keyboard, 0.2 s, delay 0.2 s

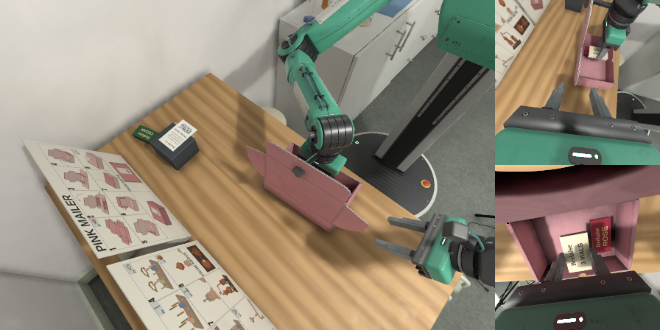R 155 662 336, -2 100 1, -78 -2 62, 49. L 268 555 139, -54 70 46, 63 -2 78, 50. Base. Camera 770, -5 87 49, 100 6 0

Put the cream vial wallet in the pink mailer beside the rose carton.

R> f8 x5
